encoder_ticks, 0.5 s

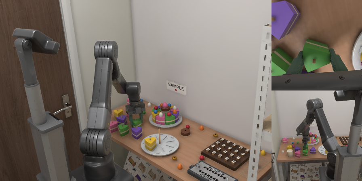R joints -36 45 90 0 45 -39, 493 230 37, 0 0 -100, 97 -26 0, 53. Torso joints 493. Base. Camera -555 -1050 999, 58 70 -41, 75 -66 -7
1643,2560,3077,2047,2557,1603,53,493,0,0,2048

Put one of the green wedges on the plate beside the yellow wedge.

1668,2463,3110,2048,2621,1685,43,493,0,0,2048
